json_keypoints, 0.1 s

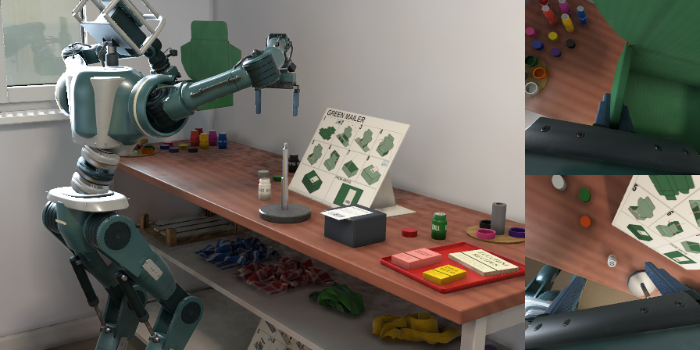R 425 -306 272, -1 1 -100, 45 -89 -1, 110. L 447 233 272, 52 -1 -86, -2 -100 0, 9. Base. Camera -1170 -1901 577, 68 70 -22, 72 -69 1
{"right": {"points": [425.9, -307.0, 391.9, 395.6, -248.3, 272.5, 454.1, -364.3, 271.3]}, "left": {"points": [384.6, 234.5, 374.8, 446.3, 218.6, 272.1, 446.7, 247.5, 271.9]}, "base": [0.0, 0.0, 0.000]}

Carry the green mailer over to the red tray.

{"right": {"points": [425.9, -307.3, 391.8, 395.6, -248.6, 272.4, 454.0, -364.6, 271.2]}, "left": {"points": [384.5, 234.4, 375.1, 446.3, 222.6, 272.4, 446.6, 242.8, 272.3]}, "base": [-4.6, -30.1, -0.006]}
